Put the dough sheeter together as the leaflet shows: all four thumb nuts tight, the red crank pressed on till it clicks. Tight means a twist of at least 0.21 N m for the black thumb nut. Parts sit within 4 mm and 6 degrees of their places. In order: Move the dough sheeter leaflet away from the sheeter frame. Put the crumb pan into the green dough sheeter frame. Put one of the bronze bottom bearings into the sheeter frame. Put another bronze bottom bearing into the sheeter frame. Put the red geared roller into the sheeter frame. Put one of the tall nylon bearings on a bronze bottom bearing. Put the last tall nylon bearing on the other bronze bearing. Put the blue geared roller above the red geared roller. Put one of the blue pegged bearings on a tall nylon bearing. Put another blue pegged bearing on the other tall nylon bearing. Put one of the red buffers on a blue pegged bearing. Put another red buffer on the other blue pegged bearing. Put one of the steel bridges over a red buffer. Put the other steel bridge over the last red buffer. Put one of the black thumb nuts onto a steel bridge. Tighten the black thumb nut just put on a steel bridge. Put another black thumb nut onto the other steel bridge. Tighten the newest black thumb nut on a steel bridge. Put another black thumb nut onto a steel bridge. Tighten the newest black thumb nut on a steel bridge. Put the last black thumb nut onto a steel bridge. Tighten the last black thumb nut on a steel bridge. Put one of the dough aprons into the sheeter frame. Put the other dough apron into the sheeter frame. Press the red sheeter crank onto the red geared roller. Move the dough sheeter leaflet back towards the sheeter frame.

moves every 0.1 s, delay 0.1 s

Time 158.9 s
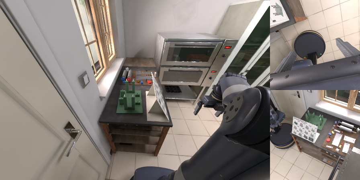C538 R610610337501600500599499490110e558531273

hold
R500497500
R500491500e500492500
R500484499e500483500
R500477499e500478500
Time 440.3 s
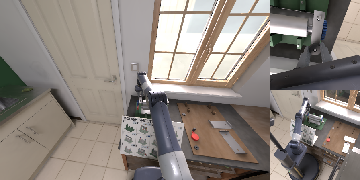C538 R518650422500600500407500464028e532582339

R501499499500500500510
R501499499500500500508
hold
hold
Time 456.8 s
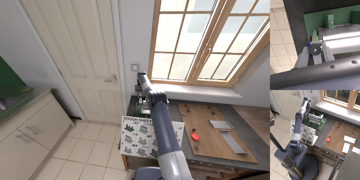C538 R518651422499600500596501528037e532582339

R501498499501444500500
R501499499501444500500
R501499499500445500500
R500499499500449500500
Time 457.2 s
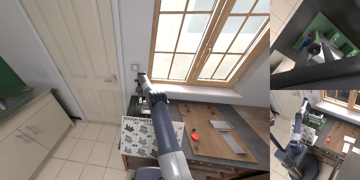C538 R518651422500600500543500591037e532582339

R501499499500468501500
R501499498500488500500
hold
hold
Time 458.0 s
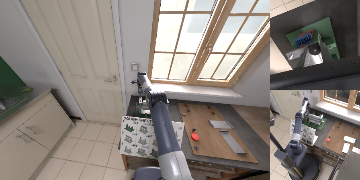C538 R518651422500600500515500599029e532582339

R501499499500504500500
R501499499500522499500
R501499499500542499500
R501499499500552500500
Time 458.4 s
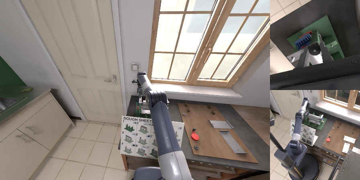C538 R518651422500600500545500589029e532582339

R501500499500553500500
R501500499500552500500
R501500498499553500500
R501500498499553500500
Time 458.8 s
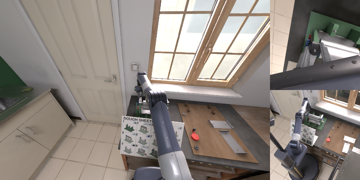C538 R518651422500600500595500530029e532582339

R501500498499553500500
R501500498499553500500
R501500498500551500500
R501500498500541499500
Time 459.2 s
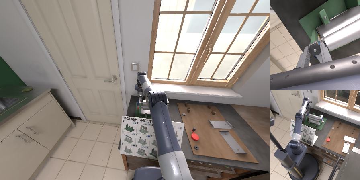C538 R518651422500600500589501454029e532582339

R501500498499531500500
R501500498499528500500
R501500498500527500500
R501500499500526499500
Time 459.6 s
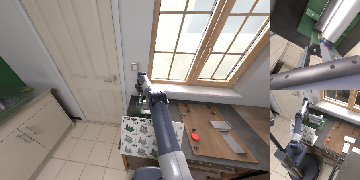C538 R518651422500600500560500420029e532582339

R501500499500526500500
R501500499500527500500
R501500499500527500500
R500500499500527500500
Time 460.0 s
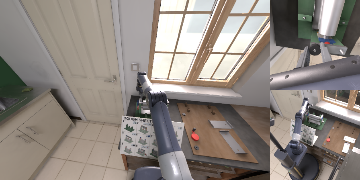C538 R518651422500600500526500403029e532582339

R500500499500527500500
R500500499500527500500
R501500499500525500500
R500500499500516500500
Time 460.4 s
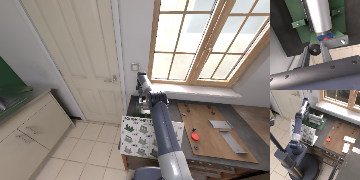C538 R518651422500600500487500401029e532582339

hold
hold
R499500499500510500500
R499500499500519500500
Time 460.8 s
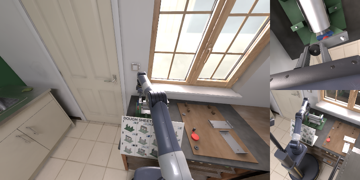C538 R518651422500600500476500403028e532582339

R500500499500514501500
hold
R501500499499502500500
R501500499499501500504
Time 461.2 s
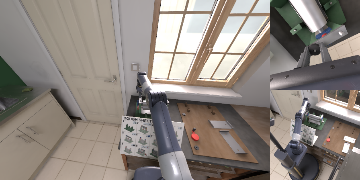C538 R518651422500600500464500407027e532582339

hold
R501500499500502500500
R501500499500511500500
R501500499500519500500
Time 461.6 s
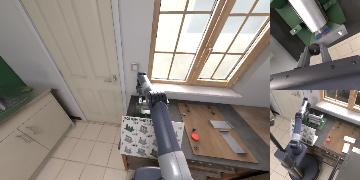C538 R518651422500600500458500409028e532582339

R501500499500515500500
hold
hold
R501500499500511500500
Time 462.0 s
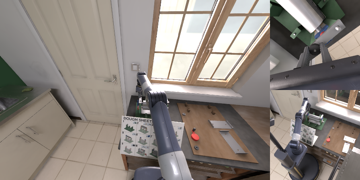C538 R518651422500600500447500415028e532582339

R501500499500520500500
R501500499500515500500
R501500499500506500500
hold
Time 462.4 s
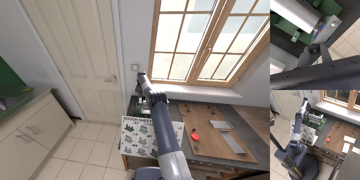C538 R518651422500600501432501427029e532582339

hold
R501500499499509500500
R501500499499517500500
R501500499500520500500
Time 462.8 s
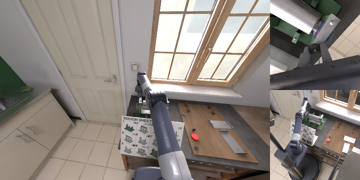C538 R518651422500600500424500436029e532582339

R502500499500519500490
R501500498500512500500
R501500498500505500500
hold
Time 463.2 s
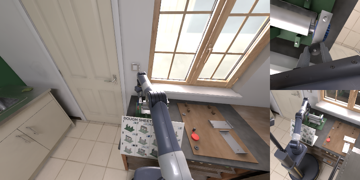C538 R518651422500600500413500450029e532582339

hold
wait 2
R501500499500501500510
R501500499500501500508
R501500499500500500500
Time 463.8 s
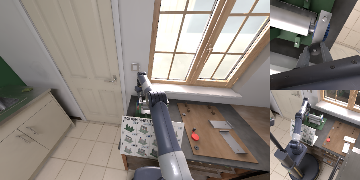C538 R518651422500600500413500451037e532582339

hold
R502500499500487500500
R502500499500465500500
R501500498500450500500
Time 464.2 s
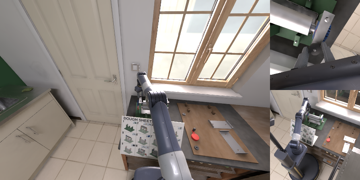C538 R518651422500600500427500431037e532582339

R501500498500445501500
R502500498501444501500
R502500499501444500500
R502500499500444500500
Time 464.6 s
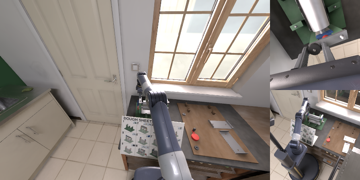C538 R518651422500600500502500400037e532582339

R502500500500445500500
R502500500501444501500
R502500500501445501500
R502500500500457500500
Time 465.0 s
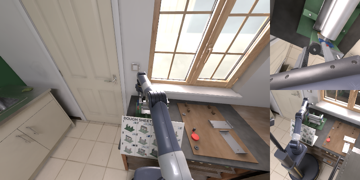C538 R518651422500600500576500434037e532582339

R502500500501479500500
hold
hold
hold
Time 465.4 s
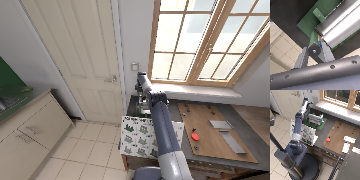C538 R518651422500600500586500449037e532582339

hold
R500498499
R499498499
hold
hold
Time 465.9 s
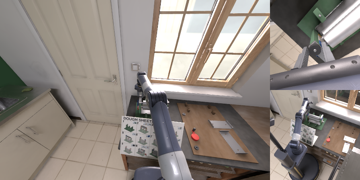C538 R518651422500600500586500449037e532582339

hold
R501499499500500500483
hold
hold
hold
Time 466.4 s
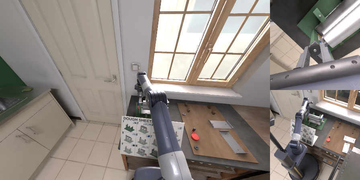C538 R518651422500600500586500449028e532582339

R500500498500504500500
R500500498500512500500
R500500499500518500500
R500500499500520500504
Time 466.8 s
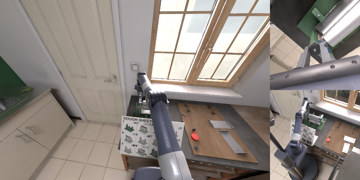C538 R518651422500600500580500440028e532582339

R500500500500517500500
hold
R500499499
hold
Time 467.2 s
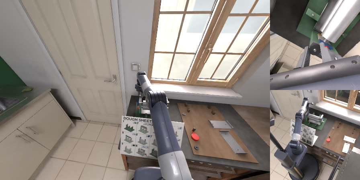C538 R518651422500600500569500427028e532582339

hold
hold
hold
R500499499500502500510
R500499499500501501509
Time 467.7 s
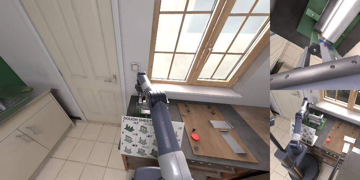C538 R518651422500600500568500427029e532582339

hold
hold
hold
hold
R501497499
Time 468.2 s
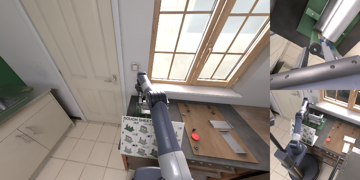C538 R518651422499600500568500427037e532582339

R501493499
R502484499
R504474499
R512469498500499500500
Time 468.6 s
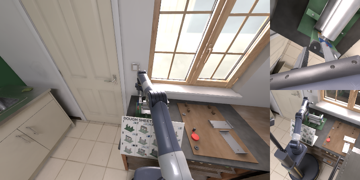C538 R518644422499600500568500427037e532581339

R524471498500497500500
R539478497500495500500
R551489494500494500500
R560498490500493500500
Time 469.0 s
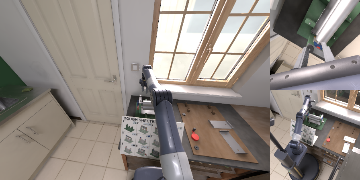C538 R534635421500600500573500431037e540575336

R563503487500492500500
R563505483500492500500
R562506479500492500500
R560508474501492500500
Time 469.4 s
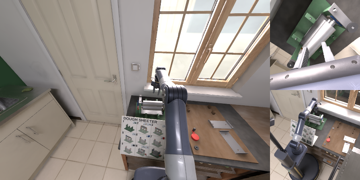C538 R561638414499600500580500441037e553567331

R557510470501492500500
R555510467500492499500
R553512464500491499500
R550514460500491500500
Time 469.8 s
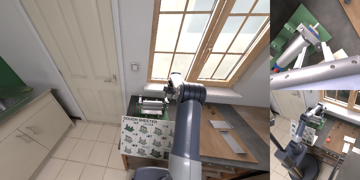C538 R585643401500600501588501452037e564559322

R546514457500492500500
R543515454500492499500
R540516452500492499500
R536518449500492500500
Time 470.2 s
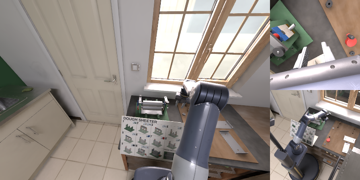C538 R604650381500600501593500463037e572553313

R532519446500492500500
R527519445500492499500
R523520443500492499500
R519521442500492500500
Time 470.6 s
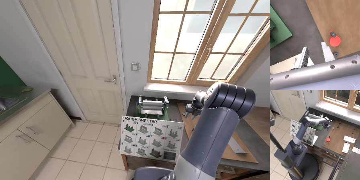C538 R617659358500600501597500475037e578548303

R515522440499491500500
R511524442499491499500
R506525444500492499500
R502528451500494500500
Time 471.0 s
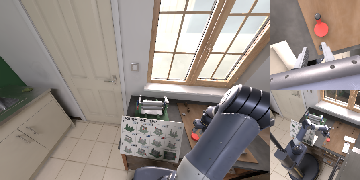C538 R622670332500600501599500488037e584546294

R500531463499495500500
R500529478499497500500
R500522490
R500513497
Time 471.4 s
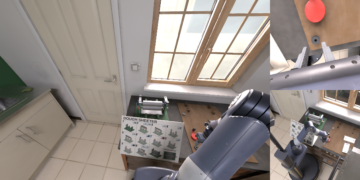C538 R622682321500600501600500493037e590550295

R499505499
hold
R500500500500499500500
R500500500
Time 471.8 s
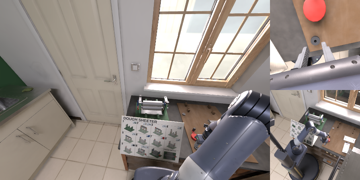C538 R622683321500600500600500493037e591551295

hold
R499499499500500500503
hold
R500501500
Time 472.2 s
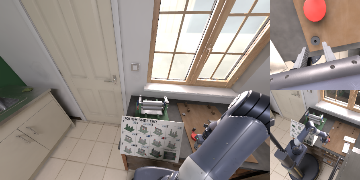C538 R622683321500600500600500494040e591551295

R501505501
R501510502
R500515502
R500517502
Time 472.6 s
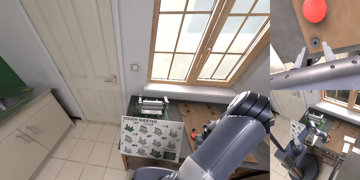C538 R623688322500600500600500494040e594554298

R500518501
R501515500
R500509499
R500504499
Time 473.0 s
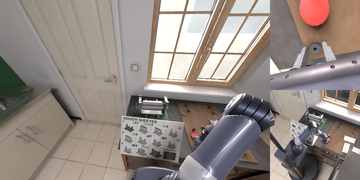C538 R623694322500600500600500494040e597558300

hold
R499500500
hold
hold
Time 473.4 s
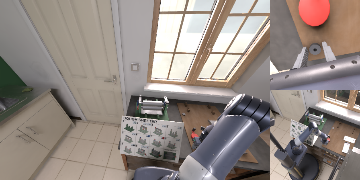C538 R623695322500600500600500494040e597558301

hold
hold
R500500500
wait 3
R499500499500500499478
hold
hold
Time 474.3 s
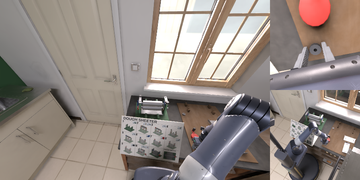C538 R622695322500600500600500494030e597559301

hold
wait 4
R500497500
R500493500
R499484503500498500500
